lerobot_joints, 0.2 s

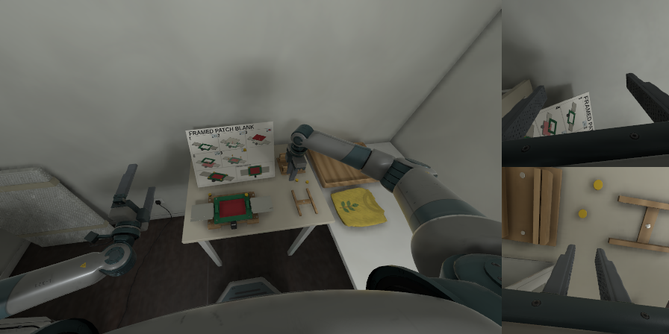R joints 53 41 -67 91 63 -87 -45, 612 -278 159, 0 0 -100, -100 -1 0, 33. L joints 21 66 -74 134 -58 -73 16, 532 326 351, 100 1 0, 0 0 100, 128. Torso joints 937. Base. Head -8 51. Camera 131 -10 857, 62 -9 -78, -14 -99 0
{"right_j1.pos": 52.7, "right_j2.pos": 40.7, "right_j3.pos": -67.4, "right_j4.pos": 90.6, "right_j5.pos": 62.7, "right_j6.pos": -86.6, "right_j7.pos": -45.5, "right_grip.pos": 25, "left_j1.pos": 21.0, "left_j2.pos": 66.1, "left_j3.pos": -74.5, "left_j4.pos": 133.8, "left_j5.pos": -58.5, "left_j6.pos": -72.7, "left_j7.pos": 16.0, "left_grip.pos": 100, "t1.pos": 937.3, "forward.pos": 0.0, "left.pos": 0.0, "turn_left.pos": 0.0, "pan.pos": -7.8, "tilt.pos": 50.7}

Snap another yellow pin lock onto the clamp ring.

{"right_j1.pos": 51.9, "right_j2.pos": 43.0, "right_j3.pos": -66.8, "right_j4.pos": 84.8, "right_j5.pos": 63.6, "right_j6.pos": -83.1, "right_j7.pos": -52.7, "right_grip.pos": 25, "left_j1.pos": 21.0, "left_j2.pos": 66.0, "left_j3.pos": -74.5, "left_j4.pos": 133.8, "left_j5.pos": -58.5, "left_j6.pos": -72.7, "left_j7.pos": 16.0, "left_grip.pos": 100, "t1.pos": 937.3, "forward.pos": 0.1, "left.pos": 0.0, "turn_left.pos": 0.0, "pan.pos": -7.8, "tilt.pos": 50.7}
